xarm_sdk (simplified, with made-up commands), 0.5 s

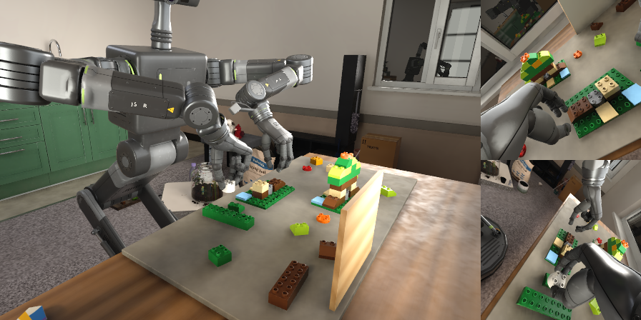R 437 -146 833, 0 0 -100, 1 100 0, 23, tips 14 26 124, 23 64 125, 5 65 125, -10 43 56, -22 42 51. L 441 70 816, 0 0 -100, -100 1 0, 19, tips 15 -30 125, 24 -65 126, 6 -63 126, -10 -40 66, -22 -40 59. Base. Camera 880 -691 1117, -57 76 -31, 80 60 1
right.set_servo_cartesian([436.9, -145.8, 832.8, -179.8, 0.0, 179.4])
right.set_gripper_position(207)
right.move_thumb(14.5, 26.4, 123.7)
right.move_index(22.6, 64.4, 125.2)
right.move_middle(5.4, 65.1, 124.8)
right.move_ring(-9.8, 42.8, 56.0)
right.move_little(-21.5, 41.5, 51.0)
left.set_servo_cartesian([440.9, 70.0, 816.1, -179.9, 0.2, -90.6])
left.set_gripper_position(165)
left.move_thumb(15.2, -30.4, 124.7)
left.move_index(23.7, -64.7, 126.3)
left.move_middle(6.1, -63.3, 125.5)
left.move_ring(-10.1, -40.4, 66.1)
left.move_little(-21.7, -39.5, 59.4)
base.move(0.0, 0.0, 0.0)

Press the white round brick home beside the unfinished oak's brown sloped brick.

right.set_servo_cartesian([418.9, -16.0, 834.6, -179.8, -0.1, 179.8])
right.set_gripper_position(76)
right.move_thumb(17.4, 58.0, 111.0)
right.move_index(20.5, 46.8, 118.9)
right.move_middle(5.2, 50.0, 118.0)
right.move_ring(-9.9, 43.1, 55.8)
right.move_little(-20.9, 40.7, 51.8)
left.set_servo_cartesian([483.2, 141.6, 856.0, -180.1, 0.3, -109.5])
left.set_gripper_position(366)
left.move_thumb(15.2, -18.4, 124.7)
left.move_index(23.7, -74.7, 125.3)
left.move_middle(6.1, -75.3, 125.5)
left.move_ring(-10.1, -40.4, 66.2)
left.move_little(-21.5, -39.5, 59.4)
base.move(0.0, -0.1, 0.0)
